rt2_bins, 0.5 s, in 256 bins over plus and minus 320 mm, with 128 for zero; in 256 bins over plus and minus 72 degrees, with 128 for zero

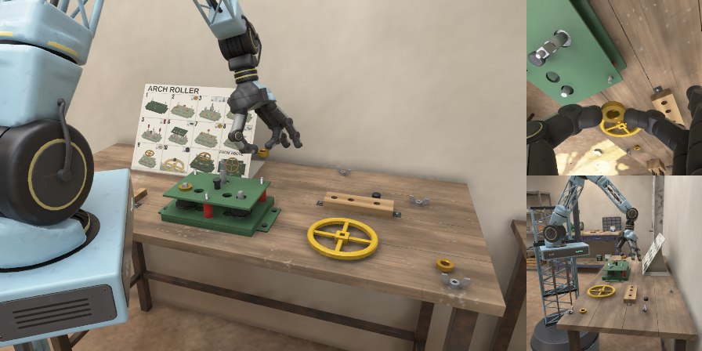R 494 376 165, 13 -29 -95, 93 36 2, 25, tips 0 -26 158, 30 102 174, 0 22 160, -30 95 176. Base. Camera 244 -537 510, 24 88 -40, 96 -27 -1

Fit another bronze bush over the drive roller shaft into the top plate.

0 94 138 132 128 128 127 238 128 128 128 128 128 128 128 128 128 128 128 128 128 128 128
